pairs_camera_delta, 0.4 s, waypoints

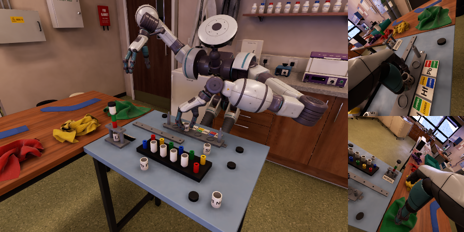R -190 -264 1027, -1 90 44, -59 35 -73, 119, tips 21 -14 152, 30 130 154, 6 130 155. L 67 48 978, -3 90 44, 99 -4 15, 25, tips 22 -34 153, 34 -81 154, 9 -78 155. Camera 1374, 1 -90 -45

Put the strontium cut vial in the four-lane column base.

R: position x=+0 y=+0 z=+0 | L: position x=+0 y=-7 z=-4 grip=+28 thumb thumb_x=+0 thumb_y=+13 thumb_z=+0 index index_x=+0 index_y=-15 index_z=+0 middle middle_x=+0 middle_y=-17 middle_z=+0
